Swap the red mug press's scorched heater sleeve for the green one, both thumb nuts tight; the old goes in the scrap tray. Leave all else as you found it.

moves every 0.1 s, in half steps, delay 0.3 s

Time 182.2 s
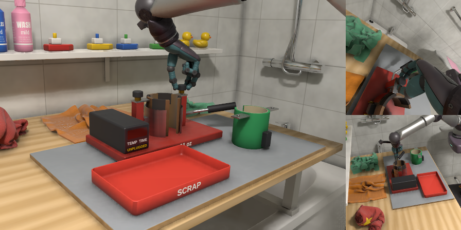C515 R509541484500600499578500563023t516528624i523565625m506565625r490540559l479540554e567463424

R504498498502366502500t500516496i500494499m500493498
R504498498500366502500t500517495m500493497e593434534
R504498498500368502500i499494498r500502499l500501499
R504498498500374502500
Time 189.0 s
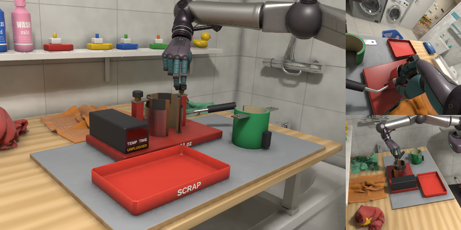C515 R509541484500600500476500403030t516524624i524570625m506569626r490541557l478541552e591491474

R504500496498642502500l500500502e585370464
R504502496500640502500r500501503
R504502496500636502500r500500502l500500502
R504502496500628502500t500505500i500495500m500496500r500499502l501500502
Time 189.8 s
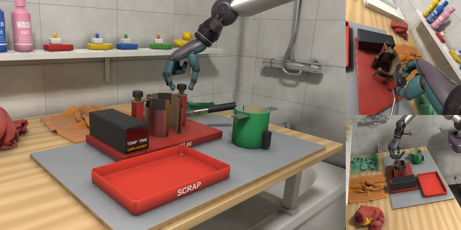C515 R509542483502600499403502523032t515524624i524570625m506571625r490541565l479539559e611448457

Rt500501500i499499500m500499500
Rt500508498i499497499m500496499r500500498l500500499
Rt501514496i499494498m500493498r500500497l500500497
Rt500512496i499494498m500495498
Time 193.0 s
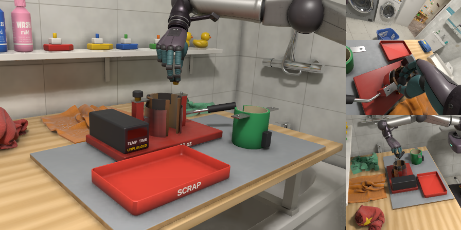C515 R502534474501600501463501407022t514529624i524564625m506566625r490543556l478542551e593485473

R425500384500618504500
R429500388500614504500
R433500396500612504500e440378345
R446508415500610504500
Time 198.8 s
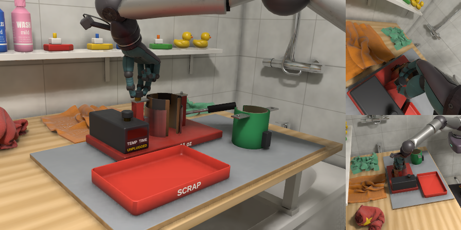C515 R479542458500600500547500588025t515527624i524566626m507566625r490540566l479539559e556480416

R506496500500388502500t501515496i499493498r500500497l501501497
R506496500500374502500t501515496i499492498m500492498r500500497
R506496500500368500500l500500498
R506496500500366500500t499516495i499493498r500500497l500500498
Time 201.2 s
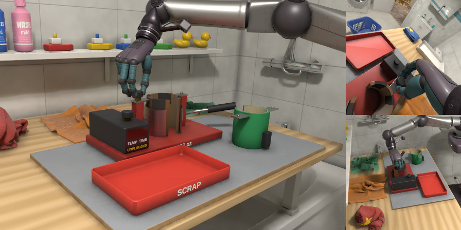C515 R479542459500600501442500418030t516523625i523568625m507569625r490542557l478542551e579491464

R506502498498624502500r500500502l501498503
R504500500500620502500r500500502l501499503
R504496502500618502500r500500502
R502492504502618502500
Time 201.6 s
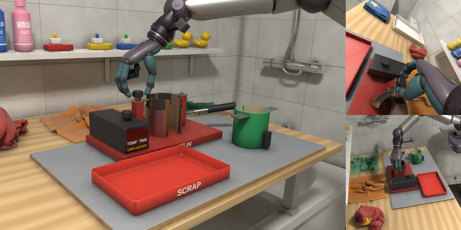C515 R479542458501600501404502473036t515521624i523572625m507572625r490540563l479540555e591472466

R502490504502622502500r500500501l500500501
R500488504504626502500l500500501e429490362
R500490502504632502500e423522386
R498492502504634502500e418550410
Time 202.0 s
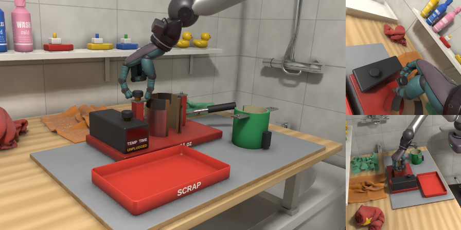C515 R480543458502600499408502539036t515521625i523572625m507572625r490540566l479539558e586453443

R500494500504636500500e410578432
R500496496504634498500t500502500m500499500
R502498494502626498500t500505500i500496500m500496500
R502498492502610498500t500505500
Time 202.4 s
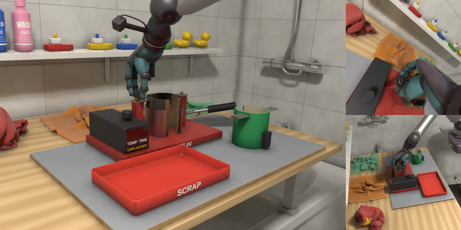C515 R480542459500600498458502591036t515521625i523572625m507572625r490540566l479539559e574453423

R504498492500580498500t500501500m500496501
Ri500496500m500496500
R506500496500500498500m500495500
R506500496500460498500t500499500i500496501m500499500
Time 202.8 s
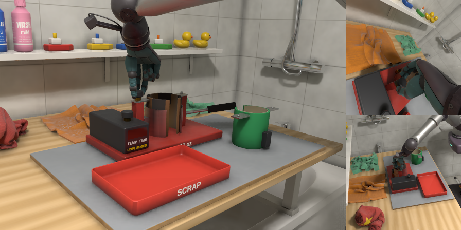C515 R479542459499600500534500594029t515524625i523568625m507568625r490540566l479539559e558475416

R506498498500424500500t501504499i500501500m500498499
R504498498500396500500t501510498i500499499m499496498r500500498l500501499e570384512
R504498498500378500500t501516496i499496498m499493497r500500497l500500497
R506496496500370500500t501517495i499494498m500493497
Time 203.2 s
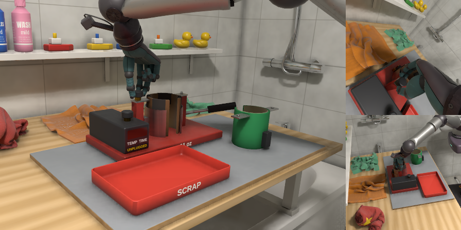C515 R479542459500600500533500594027t515524625i523565626m507566626r490540566l479539559e560471416

R506496498500366500500t500516496m500492498r500500497l501500497
R506496498500366502500r500500497
R506498498500368502500t498515496m500492497l501501498e577478614
R504498500500374502500i500494499r500500497l500501498
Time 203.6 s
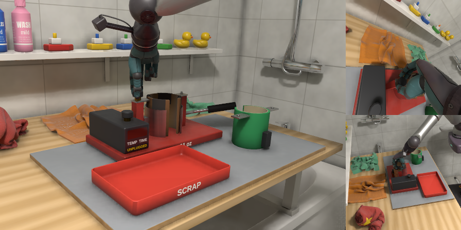C515 R479542458501600500467501594022t517528624i523565625m506565625r490540563l479539556e573453422

R504498500500380502500l500500498
R502498502498382502500
R502496502498382502500t499513496m500490497r500501497l500501498
R502494504496380502500
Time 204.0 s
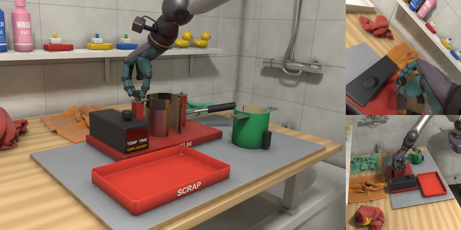C515 R480542458501600500412501547022t516529624i524565625m506566625r490540560l479540554e585452441

R502494504496376502500
R502494506496372502500
R502494506496370502500t500516496m499493498r499501499l500501499
R502496504496380502500
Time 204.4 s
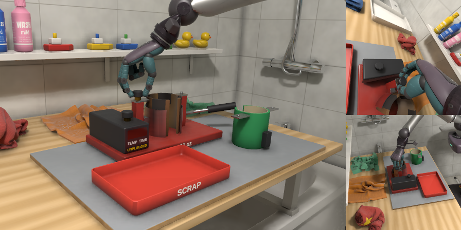C515 R480542458502600501400502491022t515528624i524564625m506565625r490541557l479541552e591465460

R502496504496398502500
R504496502496432500500t497517495m500494497r500502499
R504496502498464500500
Rt495516495
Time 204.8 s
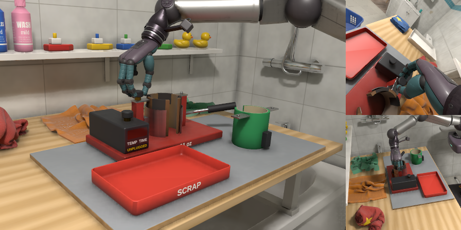C515 R479542458501600501431501427022t517527624i524563625m506564625r490542556l478542551e583487466

R502496500500496500500
hold
hold
Rt498508498i499497499m500496499
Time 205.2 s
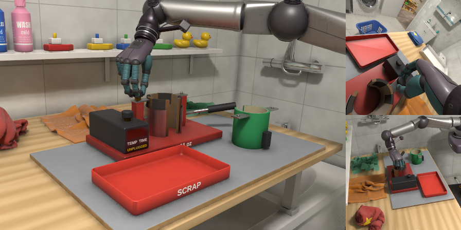C515 R480542458500600500456500410022t517528624i524564625m506564625r490543556l478542551e573493460

R502496502500508500500t500501500i500499500m500499500
R502496502500530500500t500498500i500502500m500502500e533488533
R502496502500558500500t499497500i500504500m500504500
R504496500498590500500t499495500i500507500m500507500r500499502l500499501
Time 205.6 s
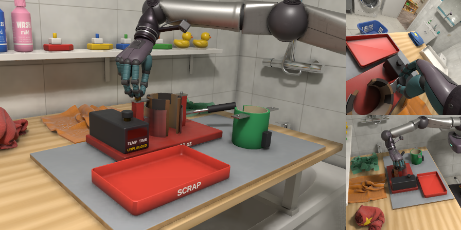C515 R480542458500600500457500410022t517527624i524564625m506565625r490543556l478542550e573494459

R506496498498612500500t498495500i500507500r500498504l500499503
R508500498498626500500t499497500i500504500r500497505l501498506
R506502498498628502500t499499500r500498506l500499504
R506502498500626502500r500500504
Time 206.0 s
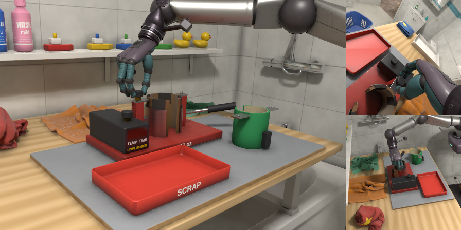C515 R479542459500600501429501430032t517523624i524570625m506570625r490543557l478541551e581489466

R504502500500622502500r500500504l500500502e483364376
R504498502500620502500r500500502
R504494504500618502500r500500502
R502490504502620502500r500500502l500500502
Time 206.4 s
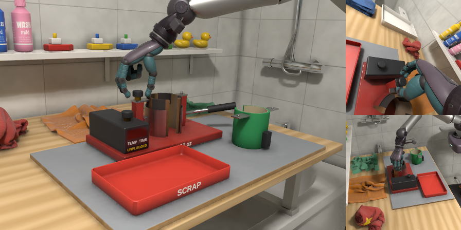C515 R479542458502600500400502493037t516521624i524572625m506572625r490540563l478540556e591467463

R500488504504626502500e431480356
R500488504504630502500
R500492502504634502500l501500501
R500494500504636500500
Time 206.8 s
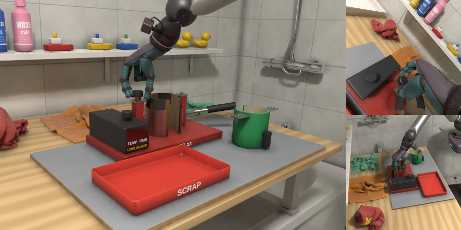C515 R480543458502600498418502557037t516521625i524572625m506572625r490540566l478540558e584451438

R500494498504636498500l501499501
R502496496502630498500t499506500i499495500m500495500
R502498494502614498500
R504498492502590498500m500495500
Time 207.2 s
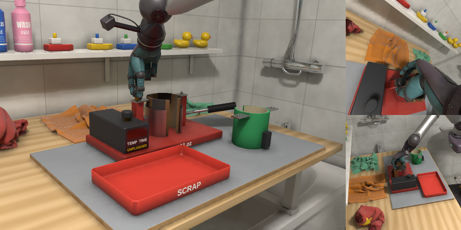C515 R479542459499600499480501598037t516521625i524572625m506572625r490540566l479540559e572455421

R506498492500554498500t501500500i500496500m500495500
R506498494500514498500t501499500i500496500
R506498496500472498500t501503499i501500500m500499499
R504498496500436500500t501510498i500499499m500497498r500500498l500500498e544416503
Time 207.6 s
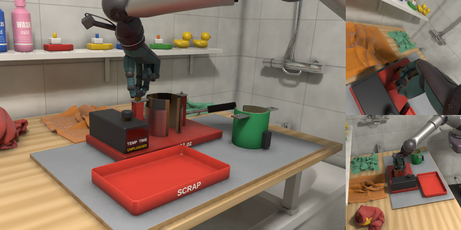C515 R479542459499600500540500591027t514525625i523568625m506567625r490540566l479539560e558474416

R504498498500404500500t501516496i499496498m500494497r500500497l500500497
R506498500500382500500m500493498l501500497
R506496500500370500500t500514496i499495499r500500497l501501497
R506496500500366500500t500515496m500492497r500500497
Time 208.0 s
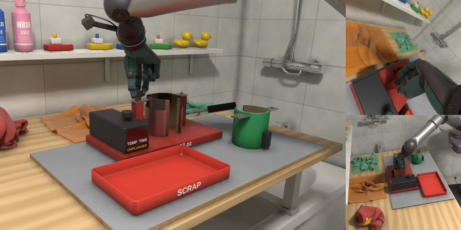C515 R479542458500600500518500598023t516528624i524565625m506566625r490540565l479539558e562467416

R506498500500366502500t499515496m500493497l500500498
R504498500500368502500r500500497l500500498e577468606
R504498500500374502500t498515496l500500498
R504498500500378502500
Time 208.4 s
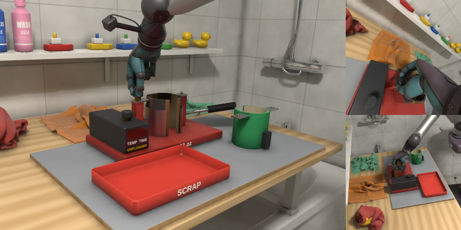C515 R479542458501600500446501584022t517528624i523565625m506565625r490540561l479540555e576452424

R502498500500382502500t497514496i499494499r500501497l500501498
R502498502498382502500
R502496504498380502500
R502494506496378502500
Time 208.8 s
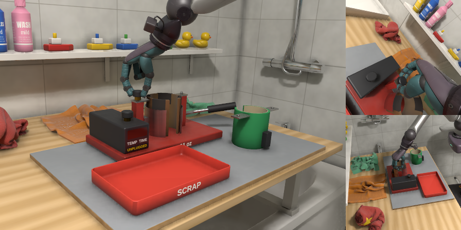C515 R480542458501600500407501537022t516529624i523565625m506566625r490540559l479540553e585451439

R502494506496374502500t500515496i500496499r499501499l500501499
R500496506496370502500
R502496504496376502500
R500496504496390502500m500494498r500501499
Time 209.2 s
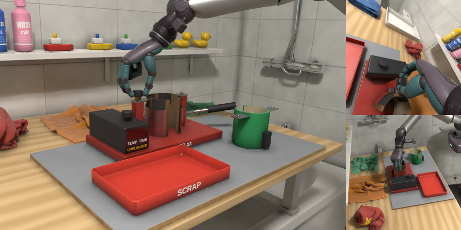C515 R480542458502600502405502470022t515528624i523564625m506565625r490541557l479541552e591469463

R502496502496420502500t498508498i500498499m500497499r500501500
Rt498500500i499500500m500501500r500499500
R502498500498498500500t498497500i500502500m500503500r500499500
R504498502498538498500t498496500i500504500m500505500e541482533
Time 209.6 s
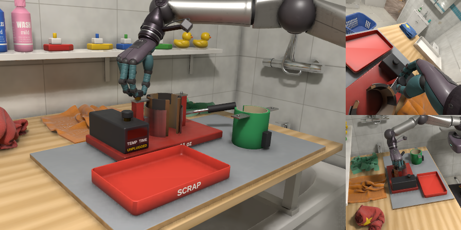C515 R479542458500600501444501417022t518528624i524564625m507565625r490542556l478542551e580489465

R506498502498576498500t498495499i500506500m500506500r500499502l500499502
R506498500498604500500t498496499r500499506l500499503
R506498498500620500500t498498500m500503501l501497504e591396524
R506500496500628502500l501499505
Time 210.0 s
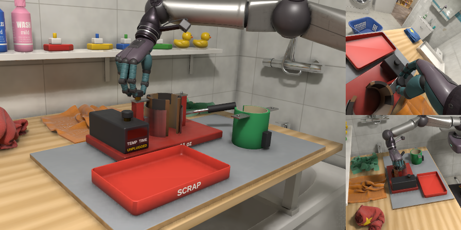C515 R479542459500600501439501421031t517523625i524569625m507569625r490541557l478541551e580489465

R506502498500626502500i500501500r500500502
R506502498500622502500r500500502l500500503
R504500500500620502500r500500502
R504496502500618502500r500500502l500500502
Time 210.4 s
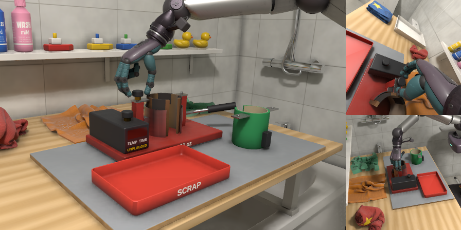C515 R479542458501600501405502470036t515521624i524572625m507572625r490540562l479539556e590476467

R502492504500618504500r500500502e442434339
R500488506502624504500e434470352
R500490504504628502500
R498490502504634502500
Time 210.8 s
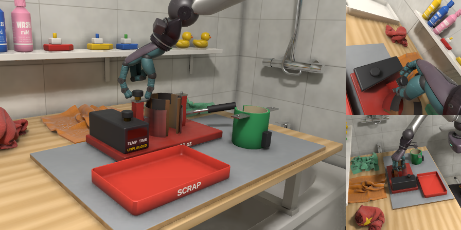C515 R480543457502600499407502536037t515521625i524572625m507572626r490540565l478539559e587454447

R500492500504634500500
R500494500504636500500
R502496496502634498500t500505500i500496500m500495500
R502498494502622498500t500506500
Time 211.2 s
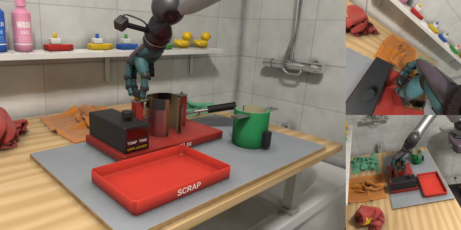C515 R480542458500600498454501589037t515521625i524572625m507572626r490540566l478539559e577452425

R502498492502602498500i500496500m500494500
R504498492500568498500t500499500i500495500m500495500
R506500494500532498500m500496500
R506500496500488498500t500502499i500501500m500499499
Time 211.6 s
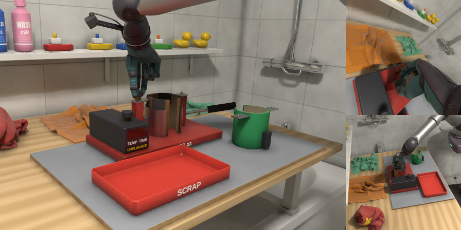C515 R479542459499600500526500597030t515524625i524569625m507568626r490540566l478539559e562467416

R506500496500450498500t501509498i500499499m499496498r500500499l501500499e532432501
R504498496500414500500t501515497i499496499m499493497r500500497l501500497
R504496498500390500500
R506496498500374500500t500512497i499496499m500493497r500500497
